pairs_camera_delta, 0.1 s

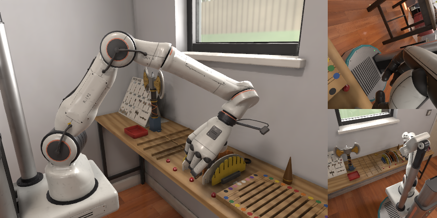R 132 216 829, -17 77 61, -69 35 -64, 14, tips 24 41 155, 25 91 157, 9 62 105, -14 57 93, -30 56 84. Base. Camera 555, -4 -96 -29

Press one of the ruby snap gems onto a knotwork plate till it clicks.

position x=+22 y=+35 z=+14 rotation rx=-4.1 ry=-2.0 rz=+2.1 grip=-1 thumb thumb_x=+0 thumb_y=+0 thumb_z=+0 index index_x=+0 index_y=+1 index_z=+0 middle middle_x=+0 middle_y=+1 middle_z=+0 ring ring_x=-1 ring_y=+0 ring_z=+0 little little_x=+1 little_y=+0 little_z=-1 | base forward=+0 left=+0 turn_left=+0.0
